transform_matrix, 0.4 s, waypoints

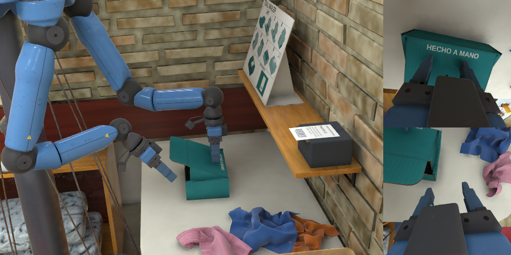R 367 -127 130, 64 -2 -77, 26 -94 24, 66. L 531 36 108, 0 0 -100, 1 -100 0, 64. Base. Camera 445 -1567 946, 0 91 -41, 100 -3 -6
right matrix: 0.721 0.258 0.643 0.367 0.352 -0.936 -0.020 -0.127 0.596 0.241 -0.766 0.130; gripper: 0.066
left matrix: 1.000 0.008 -0.004 0.531 0.008 -1.000 0.002 0.036 -0.004 -0.002 -1.000 0.108; gripper: 0.064
base: 0.000 0.000 0.000

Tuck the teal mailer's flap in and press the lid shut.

right matrix: 0.614 0.660 0.433 0.340 0.745 -0.666 -0.042 -0.105 0.260 0.348 -0.901 0.121
left matrix: 1.000 0.006 -0.004 0.527 0.006 -1.000 -0.001 0.037 -0.004 0.001 -1.000 0.085
